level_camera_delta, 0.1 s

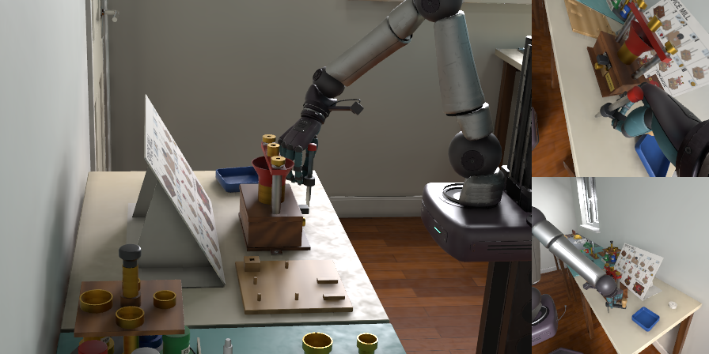R 110 731 1944, -1 100 -2, -61 -2 -79, 12, tips 15 33 124, 25 60 126, 6 60 125, -10 43 56, -22 42 51. Base. Camera 801, 1 35 94, 100 -4 0

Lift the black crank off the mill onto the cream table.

R500537500500500500488t503523492i497488495m499490495r500500500l500500500 B500500500
